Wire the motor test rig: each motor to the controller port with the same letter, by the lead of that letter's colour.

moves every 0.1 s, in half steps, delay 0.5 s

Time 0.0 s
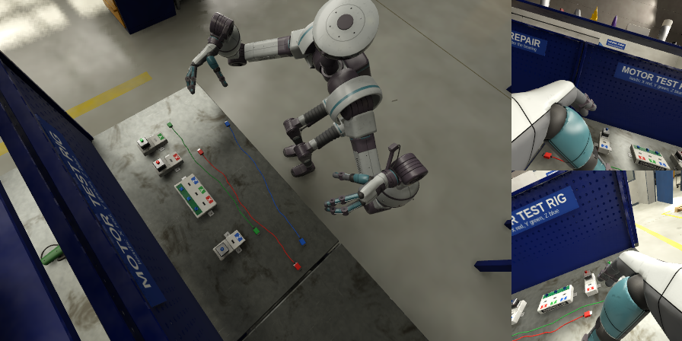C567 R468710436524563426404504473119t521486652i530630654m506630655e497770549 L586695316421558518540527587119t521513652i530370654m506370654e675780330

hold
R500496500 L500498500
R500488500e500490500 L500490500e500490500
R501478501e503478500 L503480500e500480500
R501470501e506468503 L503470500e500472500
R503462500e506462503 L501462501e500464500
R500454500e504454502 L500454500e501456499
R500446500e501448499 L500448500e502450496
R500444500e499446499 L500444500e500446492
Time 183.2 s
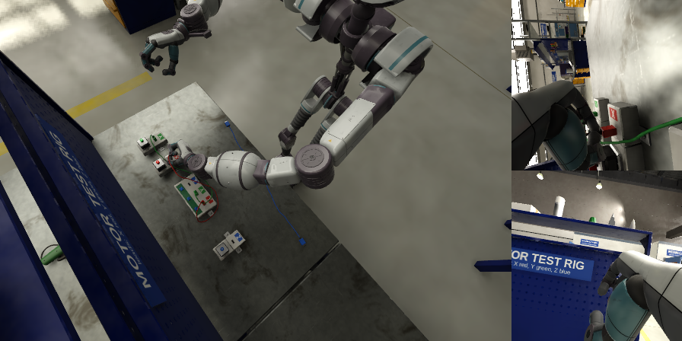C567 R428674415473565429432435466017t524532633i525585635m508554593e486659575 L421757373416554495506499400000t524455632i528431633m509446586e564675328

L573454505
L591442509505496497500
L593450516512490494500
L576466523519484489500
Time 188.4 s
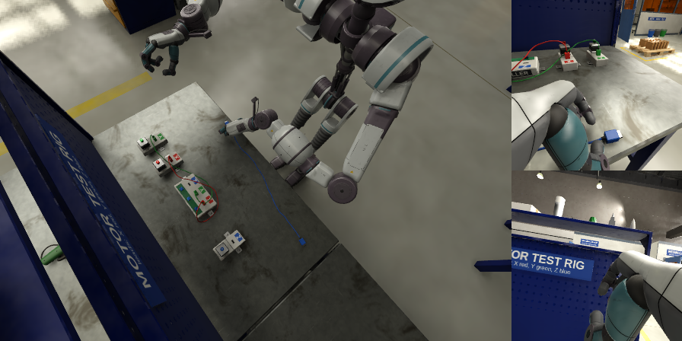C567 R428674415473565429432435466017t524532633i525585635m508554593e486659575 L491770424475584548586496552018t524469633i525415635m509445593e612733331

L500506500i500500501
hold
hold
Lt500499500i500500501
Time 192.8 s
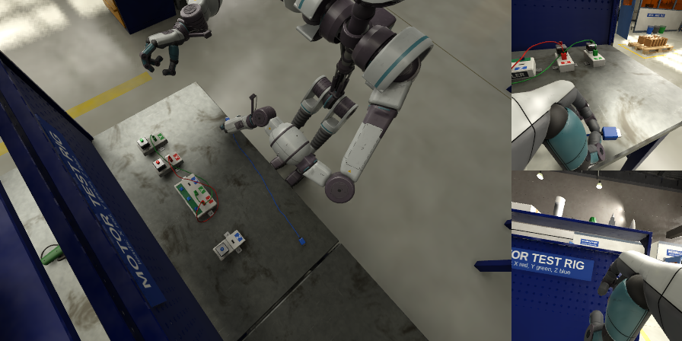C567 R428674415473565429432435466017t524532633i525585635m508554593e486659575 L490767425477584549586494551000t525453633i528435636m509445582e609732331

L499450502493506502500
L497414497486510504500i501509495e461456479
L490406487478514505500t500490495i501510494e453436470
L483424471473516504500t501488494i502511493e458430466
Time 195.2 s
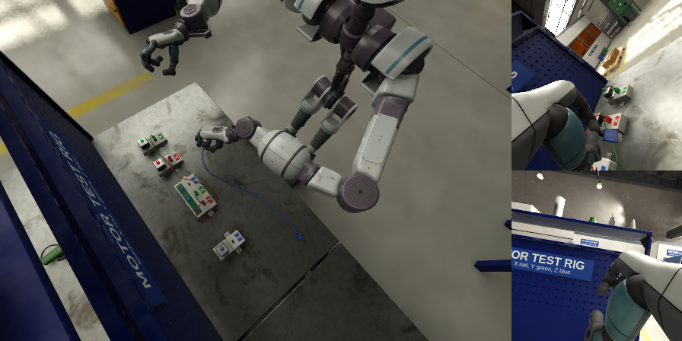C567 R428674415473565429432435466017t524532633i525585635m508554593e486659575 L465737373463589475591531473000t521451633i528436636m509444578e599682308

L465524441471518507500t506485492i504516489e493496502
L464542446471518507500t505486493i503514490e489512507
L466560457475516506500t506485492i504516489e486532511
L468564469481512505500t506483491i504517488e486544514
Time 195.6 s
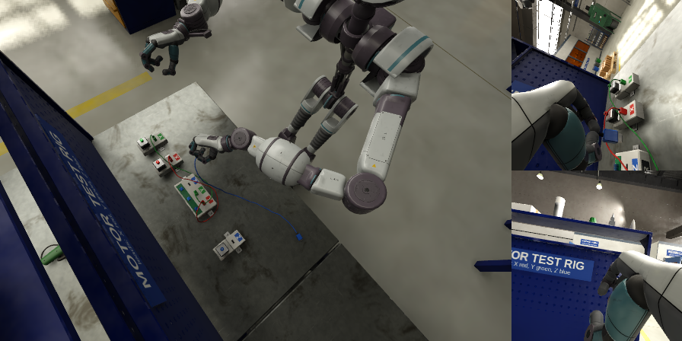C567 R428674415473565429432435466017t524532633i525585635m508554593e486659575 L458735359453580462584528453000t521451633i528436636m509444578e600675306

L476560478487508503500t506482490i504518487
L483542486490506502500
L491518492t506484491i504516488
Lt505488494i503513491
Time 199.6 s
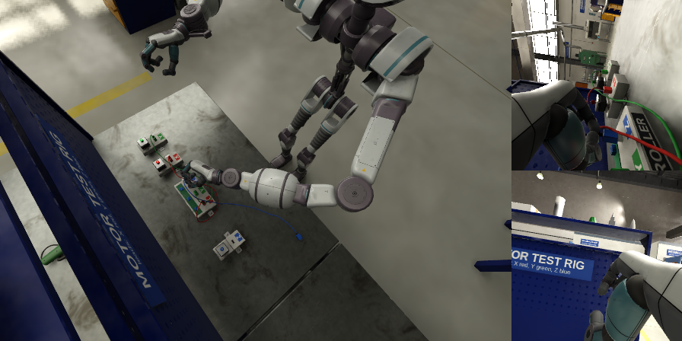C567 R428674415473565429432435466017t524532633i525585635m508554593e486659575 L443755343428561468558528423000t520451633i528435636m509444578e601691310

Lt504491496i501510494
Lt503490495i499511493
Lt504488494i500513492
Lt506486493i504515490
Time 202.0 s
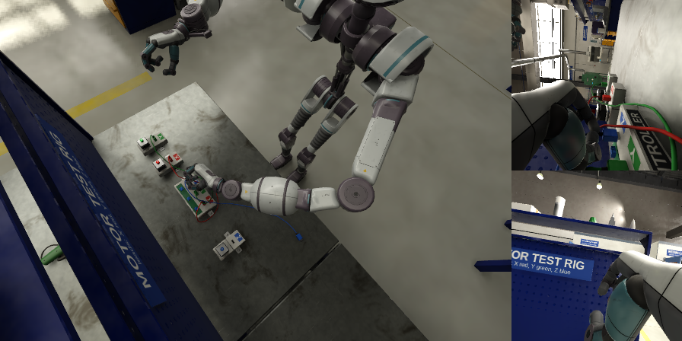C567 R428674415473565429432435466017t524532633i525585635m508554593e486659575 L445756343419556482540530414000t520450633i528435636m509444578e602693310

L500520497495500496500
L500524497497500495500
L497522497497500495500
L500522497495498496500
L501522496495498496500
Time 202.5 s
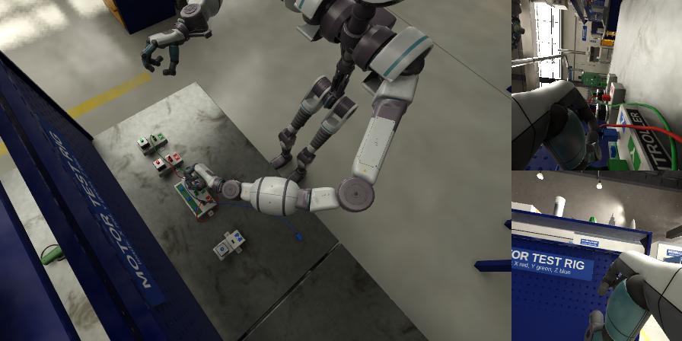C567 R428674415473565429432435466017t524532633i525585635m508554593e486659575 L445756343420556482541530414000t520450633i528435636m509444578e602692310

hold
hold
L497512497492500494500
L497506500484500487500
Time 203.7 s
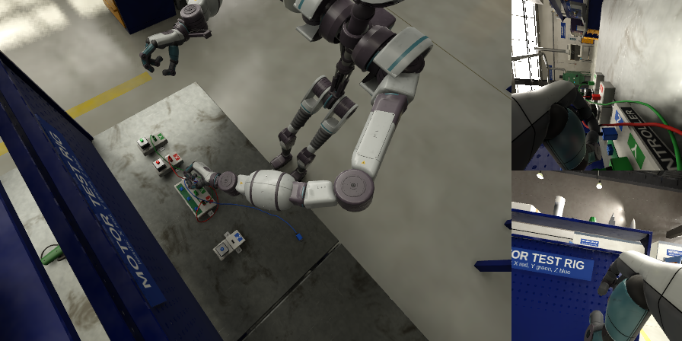C567 R428674415473565429432435466017t524532633i525585635m508554593e486659575 L445757343426562473543512410000t520450633i528435636m509444578e593675308

Lt504506500i499494497m500501507
Lt504517502i498482499m500501511
Lt504519503i498480500m500501510
Li498486501
Lt500508499i499495500m500500504
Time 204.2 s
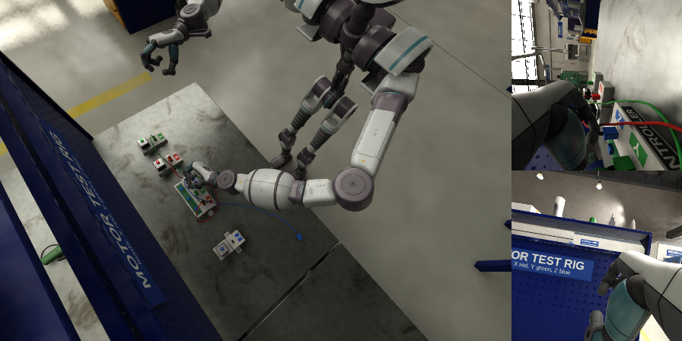C567 R428674415473565429432435466017t524532633i525585635m508554593e486659575 L445757343427562472543511410000t520450633i528435636m509444578e593673308

hold
L507498501
L534474512t500503499
R507504495 L563446520
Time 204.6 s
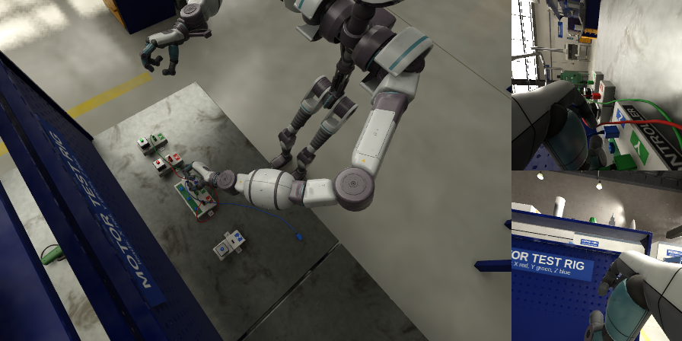C567 R428674415473565429432435466017t524532633i525585635m508554593e486659575 L445756342427562472543511410010t524463634i526420635m509445589e593673308

R533516472501498496500 L582430520504496501500t500502500
R561532449505498491500 L584430514512492502500t500499501
R574542434508498491500 L574440498520486504500t500497501
R572542430508498491500 L560446479526480506500
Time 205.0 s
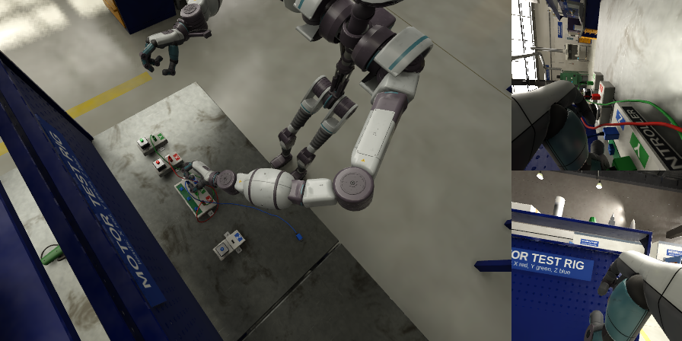C567 R427674415473565429432435466017t524532633i525585635m508554593e486659575 L445756343427562472543511410018t524469633i525415635m509445593e593673308

R571542431506496489500 L551456469529478505500
R571540434506496489500e463528437 L545460467529478508500
R574540437505496491500e464528430 L540462466529478508500
R576540435505496491500e465534423 L540466466529478508500
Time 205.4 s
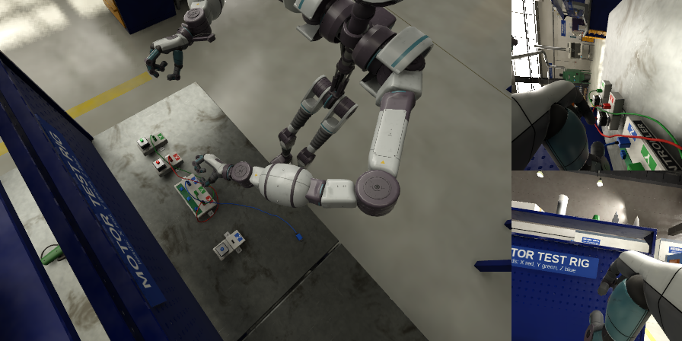C567 R434677410476566429430437465017t524532633i525585635m508554593e483662572 L460744347427563472546514412020t524471633i525415635m509445593e607664302

R574544434506496489500e466540421 L539466465530478511500
R571542434508498491500e468538415 L537468463530478511500
R571540434508498491500e472538411 L537468463529476508500
R574540434506496489500e476540409 L537464463529476508500
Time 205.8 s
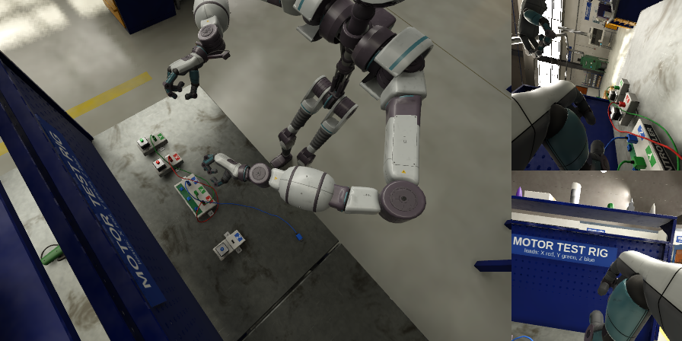C567 R450686396483571432427444461017t524532633i525585635m508554593e475669559 L472733341429565474557533425018t524469633i525415635m509445593e626670298

R573544435506496489500e482542408 L540466463529478508500e564540516
R573542435505498491500e486540406 L543462460528478510500e564534516
R573536435505498491500 L545454457528476510500
R573544435508496491500 L551462456529478508500
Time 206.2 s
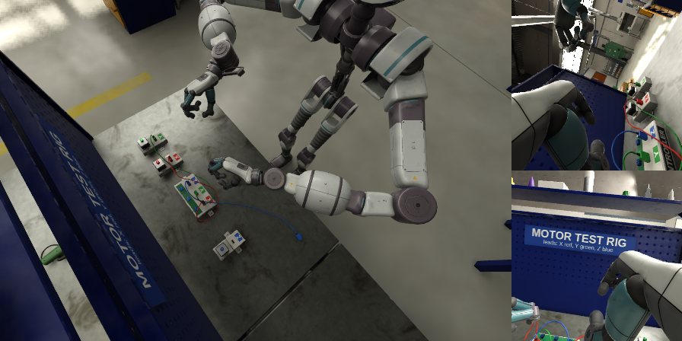C567 R466695382489575434424451457017t524532633i525585635m508554593e468676543 L480726334429566477565551444018t524469633i525415635m509445593e643682299

R571540434508496491500e499540402 L553454450529478508500
R574540434506496489500e502536402 L555450447528476507500
R573542435505498491500e508536404 L560446445528476507500
R573542435505498491500e515538404 L562446445528478510500
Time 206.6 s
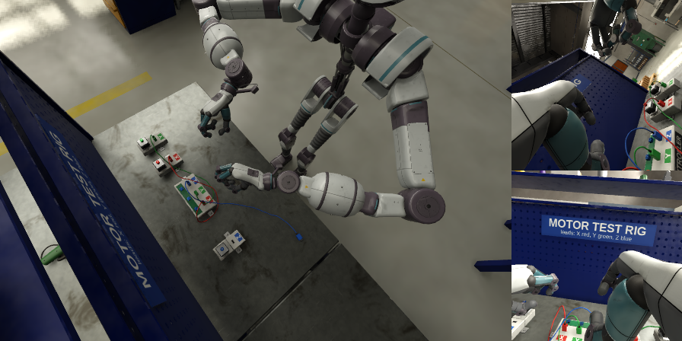C567 R484705366497578437421459453017t524532633i525585635m508554593e463687518 L490716325428567480570566472018t524469633i525415635m509445593e660690302

R573538435505496491500e520536405 L565440442528478510500
R574542437506496489500e523534408 L566444440528478507500
R573542435506498489500e529534410 L565440439528478507500
R571538434505498491500e533532411 L563438441528478507500
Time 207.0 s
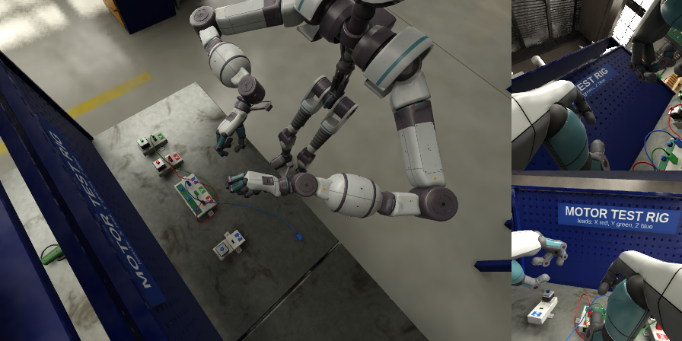C567 R497713354504580441420467450017t524532633i525585635m508554593e463694502 L500707316428567482569572496018t524469633i525415635m509445593e670691304

R573542435505496491500e535532415 L565442439528478507500
R574542437505496491500e538532418 L566442440526478506500
R573538435505498491500e544528420 L566440440525478507500
R573538435505498491500e547526422 L561442444525480507500
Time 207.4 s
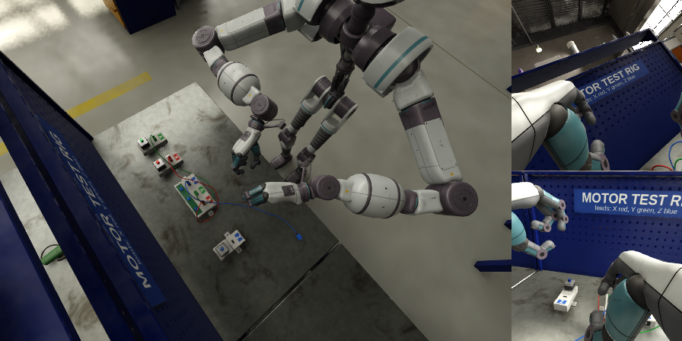C567 R513722340511582444419475447017t524532633i525585635m508554593e467701482 L514695304427567485563574523018t524469633i525415635m509445593e685686307

R573542435505496491500e549526426 L539466465516488505500
R571546437505496491500e549526429
R567544436505498491500e552524432 L498500499500498500500
R566546437505498491500e557524436
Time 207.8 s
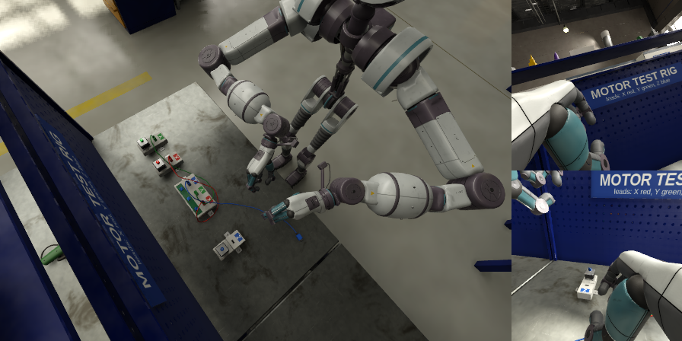C567 R531732325519583448419484444017t524532633i525585635m508554593e477710459 L530681289426566487552569550018t524469633i525415635m509445593e700670311

R566552440505498491500e558524441
R564560443503498493500e559528450
R550570453501498496500e552530465
R533576465500500497500e545530480
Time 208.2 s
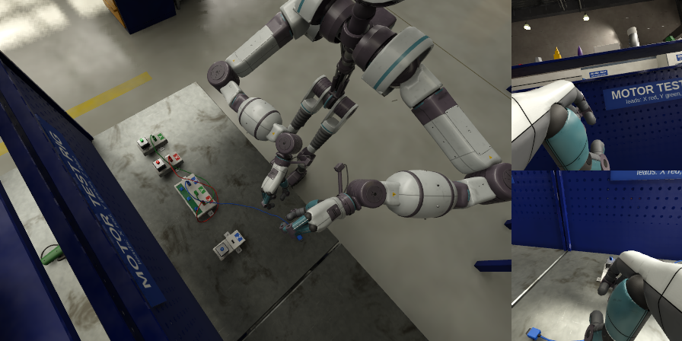C567 R545740313525584452419491441017t524532633i525585635m508554593e485714447 L537675283425564488546565560018t524469633i525415635m509445593e705665313

R519572477e535530492
R510556485e525524497
R505532494
hold
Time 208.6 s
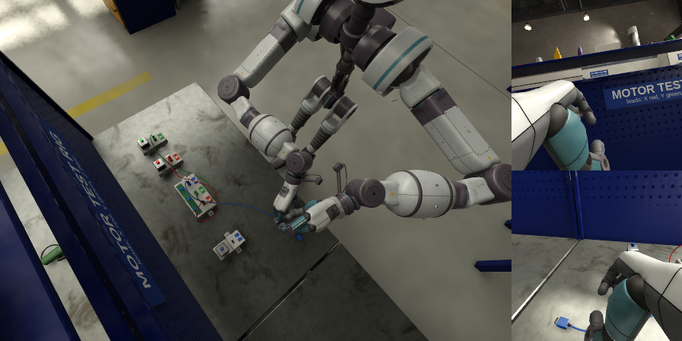C567 R560751300532584456420499440017t524532633i525585635m508554593e497719434 L536675283425565487546565560018t524469633i525415635m509445593e704666312

hold
hold
hold
hold
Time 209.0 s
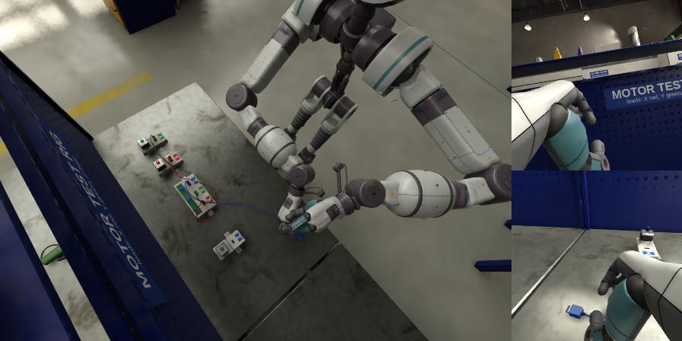C567 R565765293533584457420500440017t524532633i525585635m508554593e505724431 L536675283425565487546565560018t524469633i525415635m509445593e704666312

R506510492500502500500
R515520484500506500500
R522526482502508501500
R522524482502508501500
R512522489e520506488
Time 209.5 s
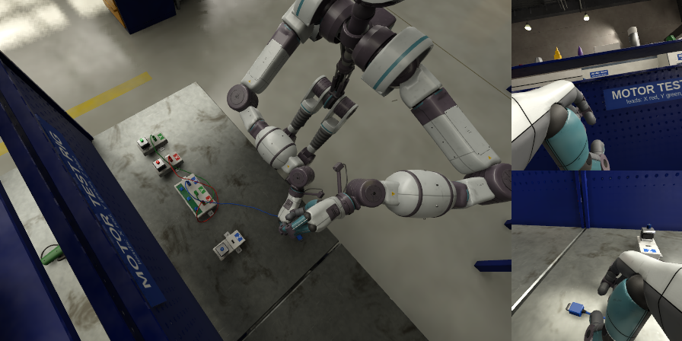C567 R565767293533584456420500440017t524532633i525585635m508554593e506725431 L536675283425565487546565560018t524469633i525415635m509445593e704666313

R503520497e508504496
R499520502e503504503
R499518502
R500512500
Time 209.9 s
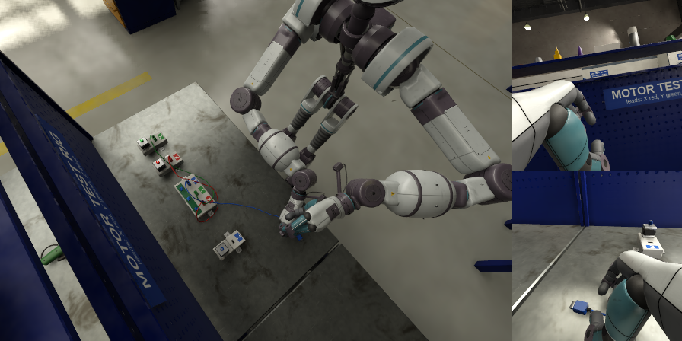C567 R568770291531584455418500443017t524532633i525585635m508554593e511727428 L536675283425565487546565560018t524469633i525415635m509445593e704666312

hold
hold
Rt499500501i500500501
Rt499501501i500499501
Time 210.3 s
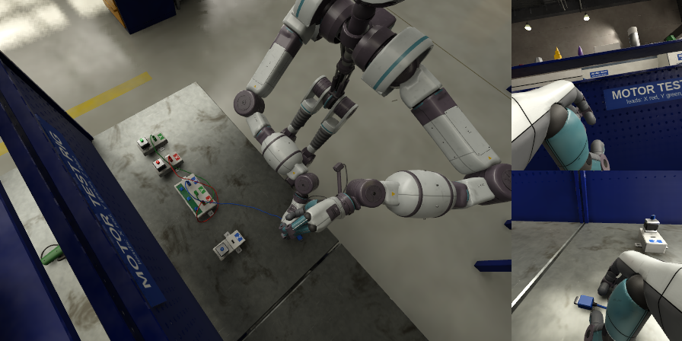C567 R569775289530584455417500444017t524532633i525585635m508554593e514728427 L536675283425565487546565560018t524469633i525415635m509445593e704666312

Rt499504501i500496501
hold
Rt499504500i500495500
Ri500495500
hold
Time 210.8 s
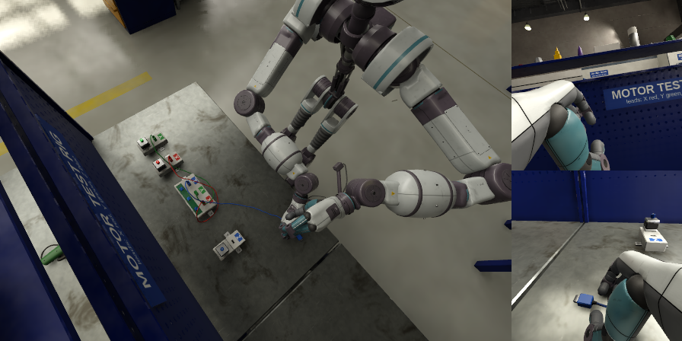C567 R569775289530584455417500444017t525532633i526585635m508554593e514729427 L536675283425565487546565560018t524469633i525415635m509445593e704666313

Rt499502501i501496501
Rt499503501i501496501
Ri501496501
Rt499503500i500495500
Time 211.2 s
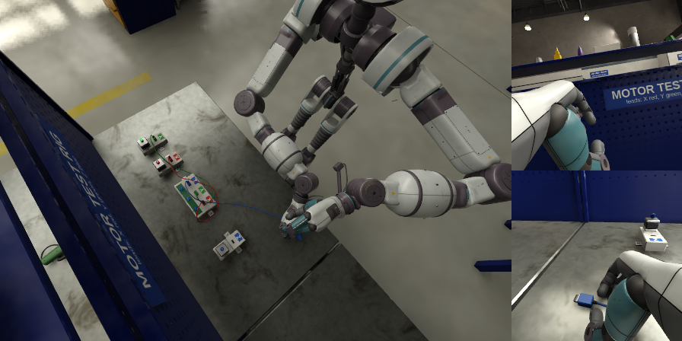C567 R570775289530584455417500444011t525535633i526580635m509554593e514729427 L536675283425565487546565560018t524468633i525415635m509445593e704666313

Rt499504500i500495500
Ri500495500
Rt498504500i500495500
Rt498504500i500496500
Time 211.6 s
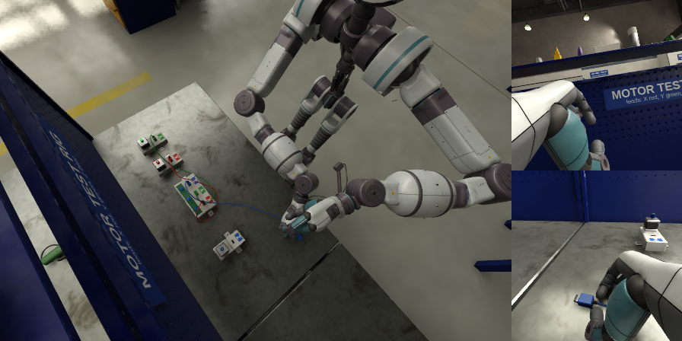C567 R570775289530584455417500444007t525537633i527575635m509554593e514729427 L536675283425565487546565560018t524469633i525415635m509445593e704666313

hold
Rt499504501
Rt499504501i500498500
Ri501496499
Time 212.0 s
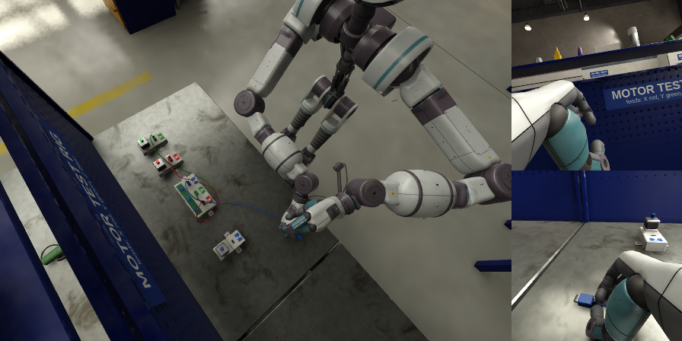C567 R570775289530584455417500444000t526541633i527569635m509554593e514729427 L536675283425565487546565560018t524469633i525415635m509445593e704666313

Rt499502499i501497498
Rt499503499i501496498m500500498
Rm500500497
Rm500500497
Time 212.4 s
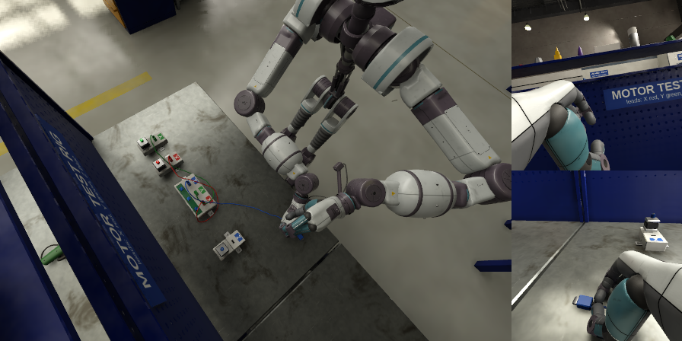C567 R570775289530584455417500444000t525544633i528566635m509554593e514729427 L536675283425565487546565560018t524469633i525415635m509445593e704666313

Rm500500498
hold
hold
R498504499
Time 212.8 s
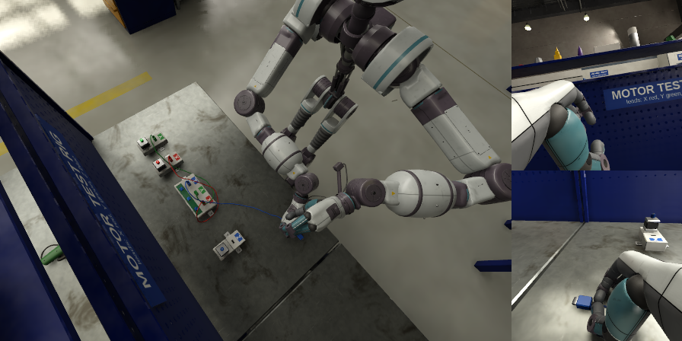C567 R570775289530584455417500444000t526545633i528565635m509554592e514729427 L536675283425565487546565560018t524469633i525415635m509445593e704666313

R498502499
R497496497
R498490499
R498482499t499504498m500500499
R500476500i500496498
R500470500t500505498m500500498e491486495
R502468501i501495498m500500497e489484494
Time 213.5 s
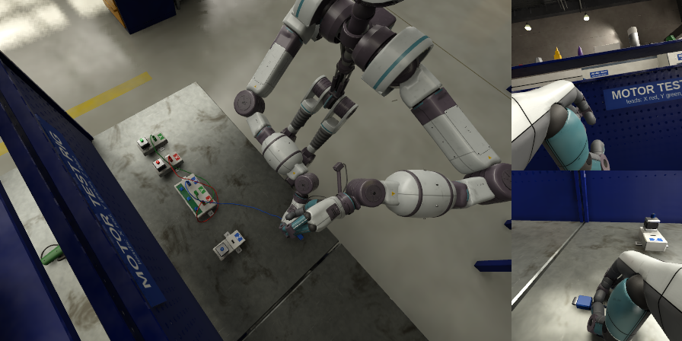C567 R570775289530584455417500444000t526545633i528565636m509554589e514729427 L536675283425565487546565560018t524469633i525415635m509445593e704666312

R500478500t500506497i501495497m500500497
Rt500507497i501494496m500500497
Ri501493496m500501497
Rt500508497m500501497
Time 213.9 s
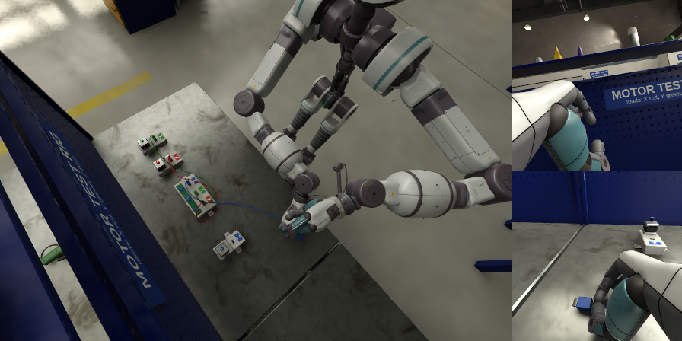C567 R569772289530584455417500444000t525545633i528564635m509554589e513728427 L536675283425565487546565560018t524469633i525415635m509445593e704666312

R500492500t501508496i502492495m500501497
R500454500502496507500t501509496m500500497
R498414499503490515500t501510495i502491494e474450474
R488402496504484521500i501490494m500500498e464428468
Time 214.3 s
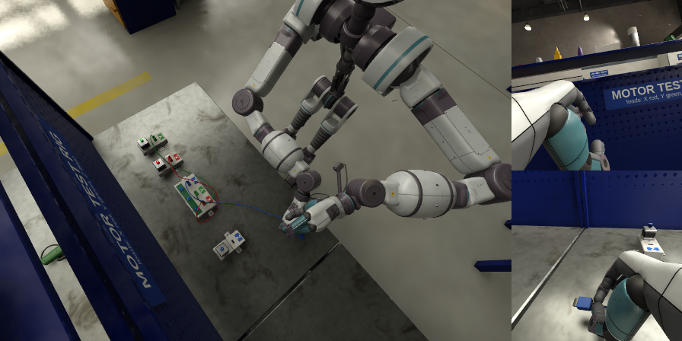C567 R569767289530584455417500444000t525546634i528564636m509554585e512726426 L536675283425565487546565560018t524469633i525415635m509445593e704666313

R477416494507480526500e462424474
R464440494507478529500t501511494i502489493e464430481
R457462493506478531500t501510495i502491494e463436488
R451480494508478532500
